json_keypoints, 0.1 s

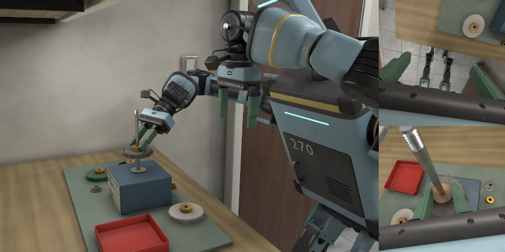R 589 -240 196, 71 28 -64, 37 -93 1, 32. L 432 49 326, 0 0 -100, 0 -100 0, 110. Base. Camera 876 700 507, -43 -87 -25, -90 44 1
{"right": {"points": [503.0, -273.1, 272.7, 578.9, -215.4, 195.3, 598.4, -264.0, 195.9]}, "left": {"points": [431.7, 48.8, 445.6, 431.7, -16.1, 325.6, 431.7, 113.9, 325.6]}, "base": [0.0, 0.0, 0.000]}

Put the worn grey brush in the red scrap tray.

{"right": {"points": [503.1, -273.1, 325.3, 580.7, -219.7, 247.8, 596.7, -259.8, 248.3]}, "left": {"points": [432.0, 48.7, 445.4, 432.1, -16.2, 325.4, 432.0, 113.8, 325.4]}}
